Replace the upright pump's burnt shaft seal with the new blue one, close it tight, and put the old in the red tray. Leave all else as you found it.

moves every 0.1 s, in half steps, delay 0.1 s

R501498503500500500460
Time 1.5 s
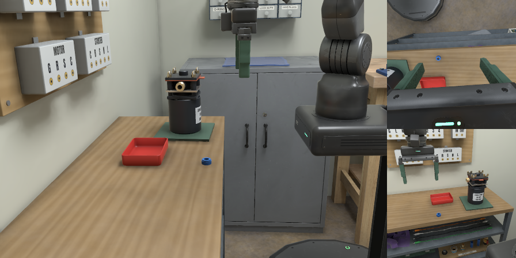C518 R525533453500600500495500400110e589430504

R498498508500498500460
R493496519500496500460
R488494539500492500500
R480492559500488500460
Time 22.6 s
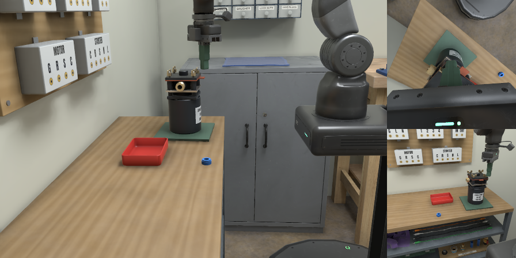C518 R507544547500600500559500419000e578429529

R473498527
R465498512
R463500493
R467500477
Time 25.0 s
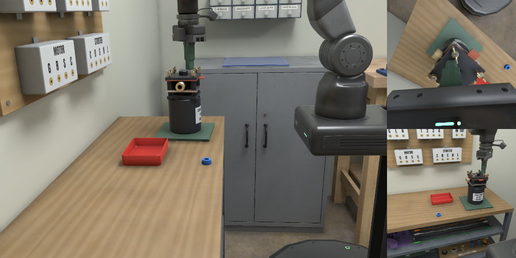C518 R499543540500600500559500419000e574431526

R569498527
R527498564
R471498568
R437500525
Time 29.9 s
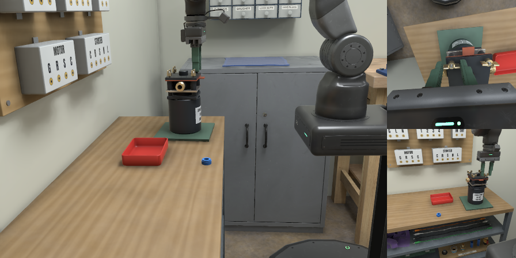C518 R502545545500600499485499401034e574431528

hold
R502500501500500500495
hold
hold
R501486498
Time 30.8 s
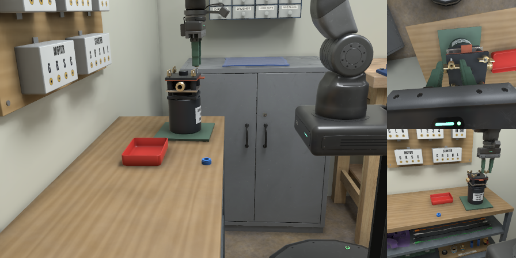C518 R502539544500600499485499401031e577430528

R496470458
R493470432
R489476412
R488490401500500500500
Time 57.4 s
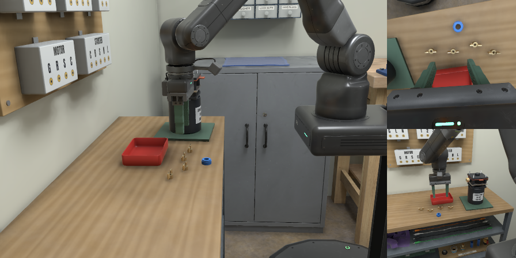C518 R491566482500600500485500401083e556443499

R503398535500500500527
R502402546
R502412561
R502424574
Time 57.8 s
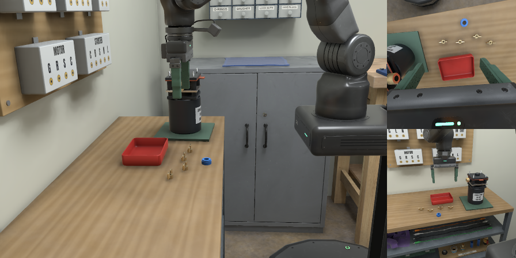C518 R491544493500600500485500401110e567435508

R503436586
R504450593
R503466599
R502478606
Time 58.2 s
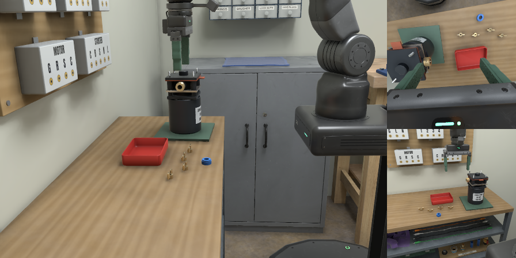C518 R492535511500600499485499401110e573432517

R502492606
R504506602
R503520586
R502528565
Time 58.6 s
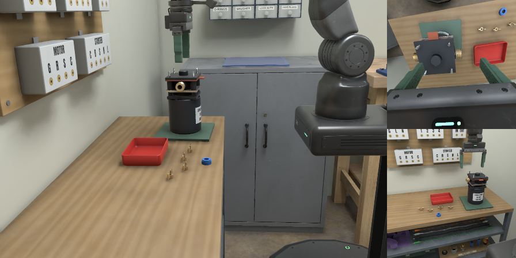C518 R492535532500600499485499401110e572431524

R501530538
R503528517
R503534504
R502540501
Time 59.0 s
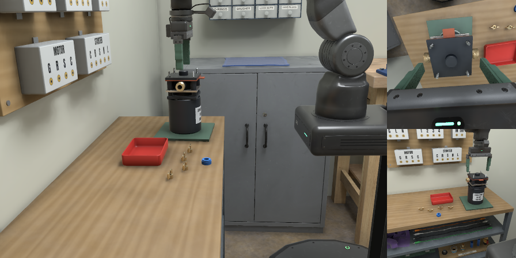C518 R492542537500600500485500401110e568433525

R502536501
R503526499
R503520499
R503516499
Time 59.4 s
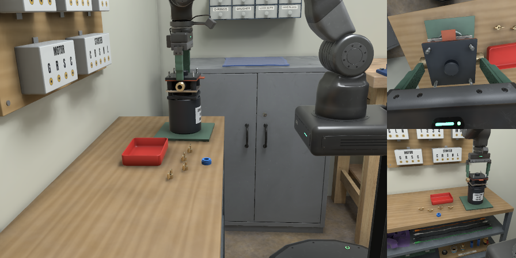C518 R492549537500600500485500401110e565434525

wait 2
R502502501
R502498501500500500460
R502496501500500500460
R500496500500500500460
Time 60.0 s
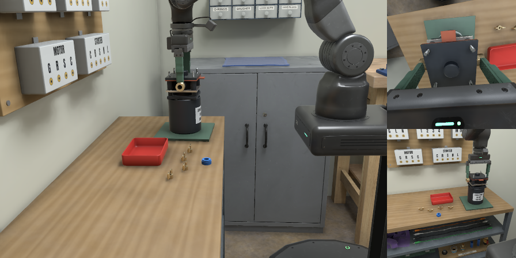C518 R492549537500600500484500401110e565435525

R501498498
R503500499500500500460
R503500499500500500490
R503498499500500500490
R503488499500500500490
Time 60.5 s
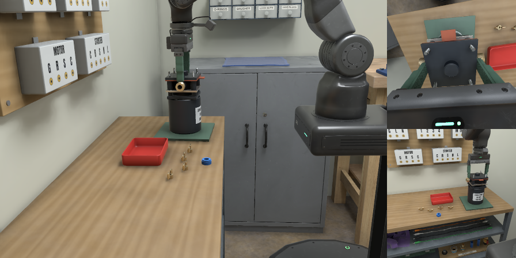C518 R492549537500600500484500401094e565435525

R503474499
R502460501
R503452499
R500454496
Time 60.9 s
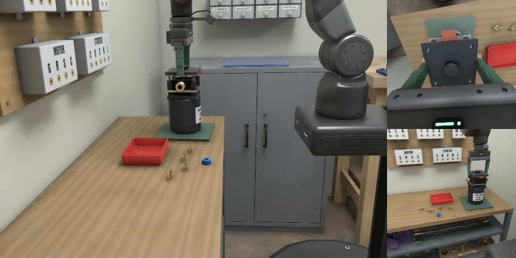C518 R492543537500600500484500401094e568433525

R497460488
R491462469
R481464448
R472478424
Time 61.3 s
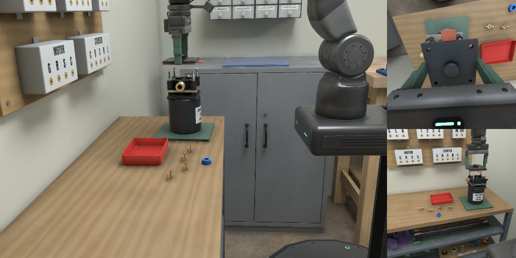C518 R489535531500600500484500401094e571432523

R467494408
R464508400
R465518398
R465526398
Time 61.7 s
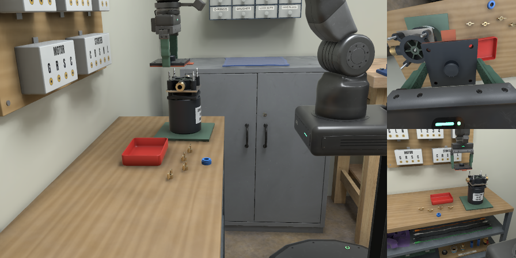C518 R481537510500600501484501401094e564436515

R466532401
R465536403
R466540406
R466544406
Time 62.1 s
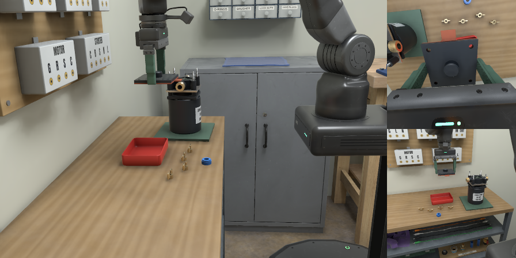C518 R474545488500600501484501401094e554443504

R467548408
R468552411
R469556414
R470560416
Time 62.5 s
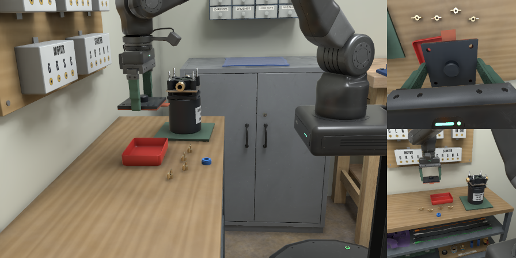C518 R466559466500600501484501401094e544454492

R470566421
R471572426
R475578432
R480578446
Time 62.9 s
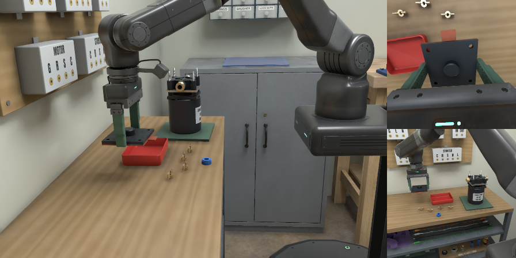C518 R460573452500600501484501401094e536469481

R485574462
R491560478
R496546489
R499530497
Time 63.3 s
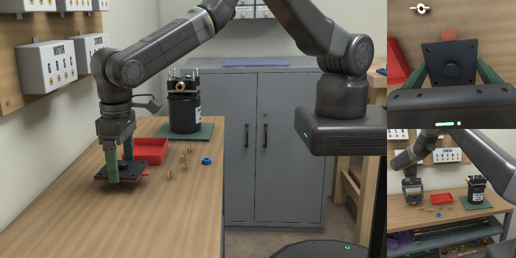C518 R458588445500600500484500401094e531480475

R502522501
R501516503
R501512503
R501504503
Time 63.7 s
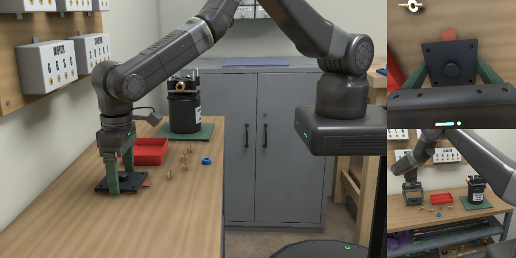C518 R458593445500600500485500401094e530483474

hold
hold
R504502502500500500513
hold
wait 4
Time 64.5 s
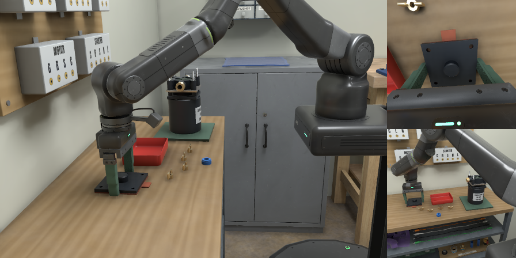C518 R458593445500600500484500401104e530483474

hold
hold
R502494501
R502482501
R502468501
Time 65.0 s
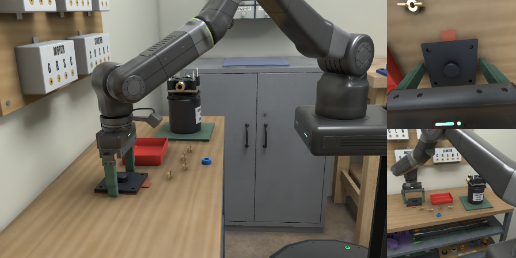C518 R458592445500600500484500401107e530482474

R504460502
R503460504500498500500
R502466505500494500500
R503462508500488500503
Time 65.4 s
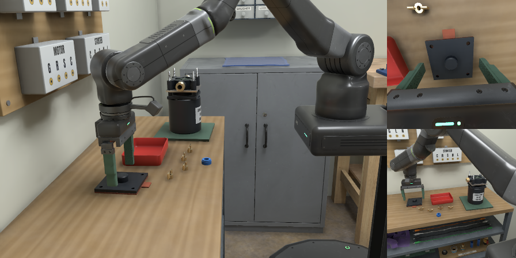C518 R458585445500600500486500401107e532478476

R505450512500482500500
R509436522500476500500
R515422534500470500500
R519416547500466500500
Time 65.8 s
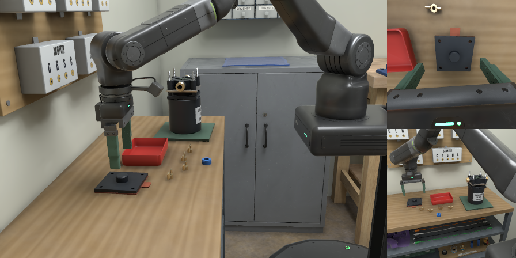C518 R459571450500600500504500400110e536469480

R523418558500464500500
R526422566500464500500
R528426571500462500500
R530432575501462498500
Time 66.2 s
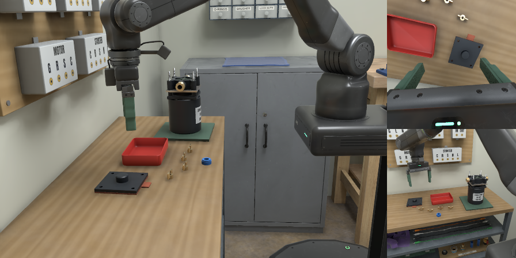C518 R464554463499600500531500405110e544455490

R532438580501464498500
R533442583500464500500
R533446587500462500500
R533450587500462500500
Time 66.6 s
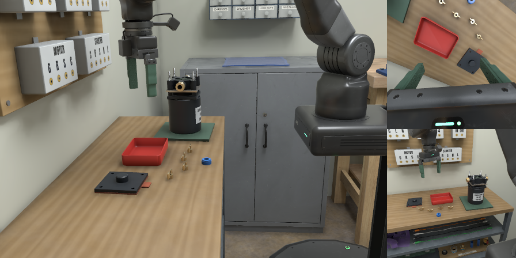C518 R471542481500600499557500418110e553444502

R535456588501464498500
R536460591503464499500
R537464594502462501500
R537468594500462500500
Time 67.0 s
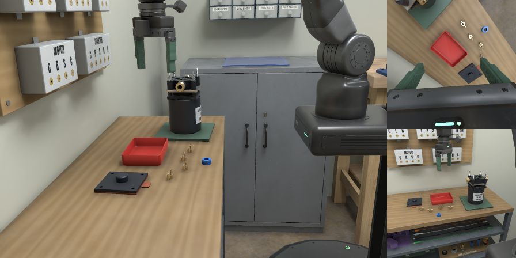C518 R477534498500600500575500434110e562437512

R536472595500464500500
R538480596501464498500
R540490597503462499500
R538506592502464501500
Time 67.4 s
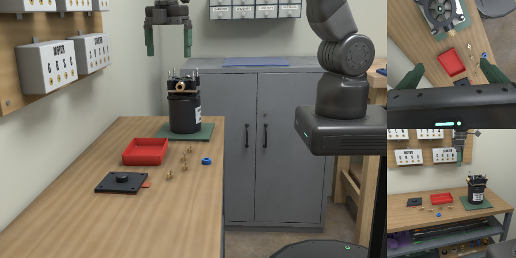C518 R485529518500600499590499457110e570432520

R533522583500466500500
R526534566500470500500
R518544546502478501500
R512544526502486501500
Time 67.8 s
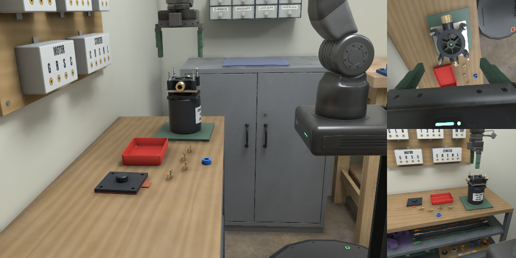C518 R491536535500600499598500481110e571432525

R507538512
R505538504501498498500
R502546501
R502554501
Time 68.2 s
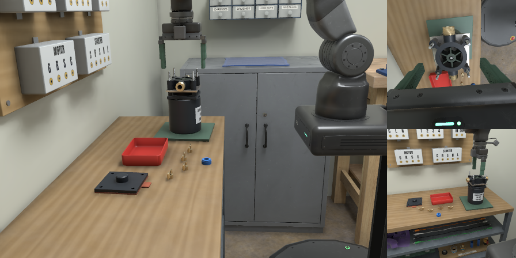C518 R492544537501600500599499484110e566434525

R502556501
R502550501
R503536499
R503520499
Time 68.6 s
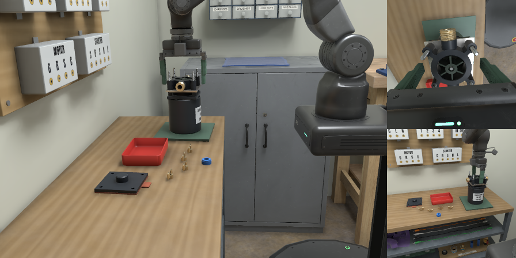C518 R492556537501600500599499484110e560437525

hold
hold
hold
R502498501499500502460
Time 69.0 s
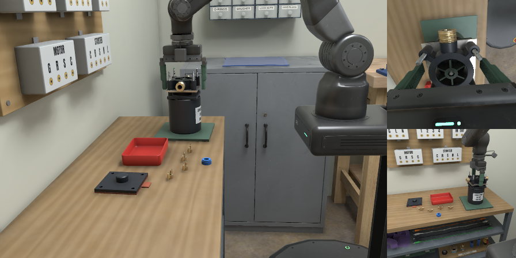C518 R492557537501600500599499484110e560437525

R502498501499500502460
R502498501500500500460
R503498499500500500460
R503500499500500500490
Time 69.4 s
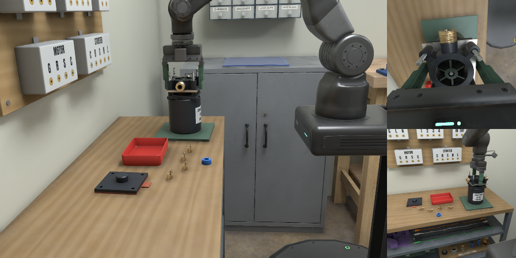C518 R492557537500600500599500484094e560437525

R503500499500500500490
R503494499500500500490
R502486501
R500472500
R500454500
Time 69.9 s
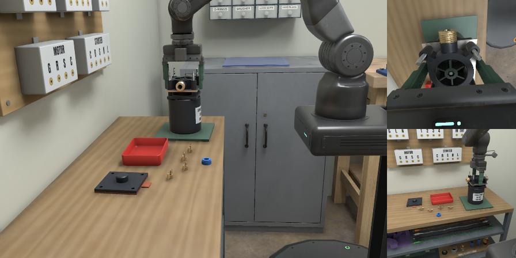C518 R492556537500600500599500484094e561436525

R503444499
R503436499
R500440500
R502454501
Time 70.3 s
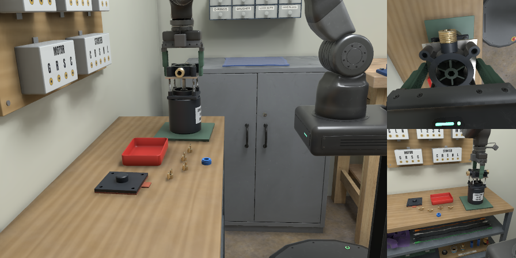C518 R492544537500600500599500484094e568433525

R501464498
R501466494
R502464483
R502460468
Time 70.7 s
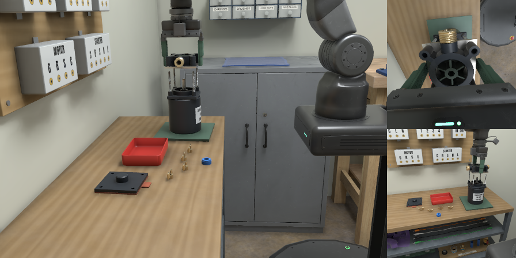C518 R492537535500600500599500484094e571432525

R501462447
R499470428
R499482411
R499492397
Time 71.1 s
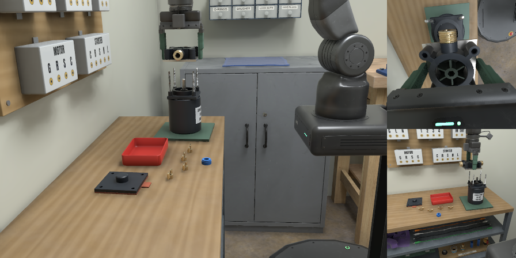C518 R491533521500600500599500484094e574431521

R500502391
R500510391
R500516391
R500522391
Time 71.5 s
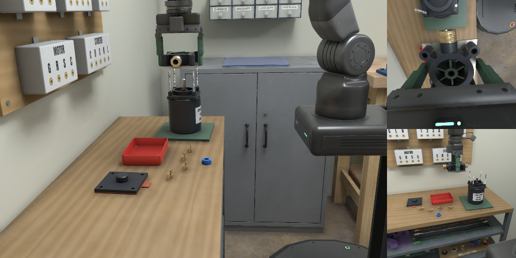C518 R491536497500600500599500484094e571433512

R501526394
R500530395
R499534397
R499536397
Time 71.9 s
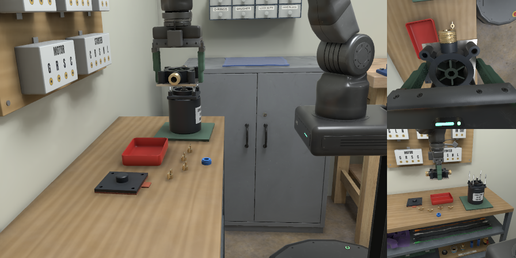C518 R490545471500600500599500484094e566438501

R500540400
R501544402
R500550404
R498554408
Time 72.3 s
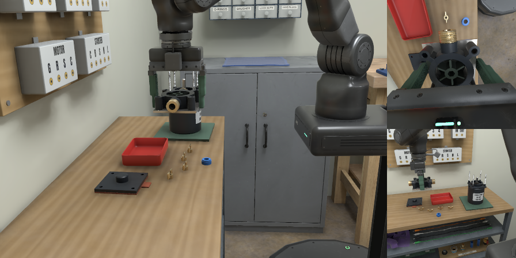C518 R490555452500600500599500484094e560446488

R500560413
R500566418
R499572428
R499574442
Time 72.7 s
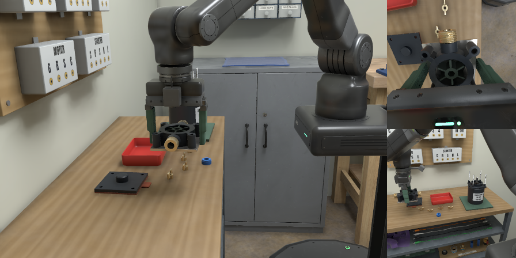C518 R490571434500600500599500484094e554457474

R500568458
R501560471
R501548485
R501534494500500500500
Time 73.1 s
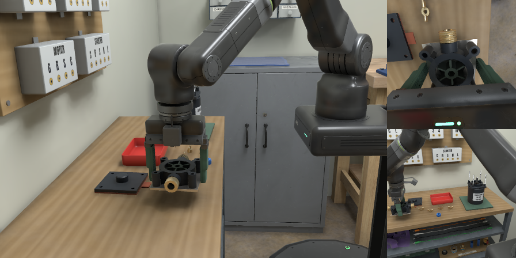C518 R490587426500600500599500484094e550467466

R501522498
R500516500
R501514503
R501510503
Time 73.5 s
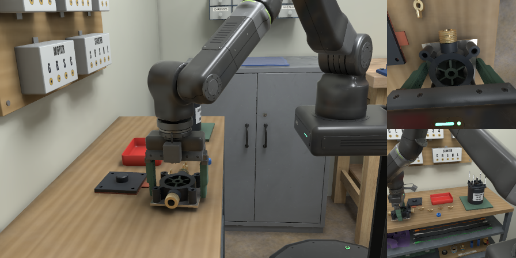C518 R490592426500600500599500484094e548471464

R503504504
hold
hold
R502502501500500500513
hold
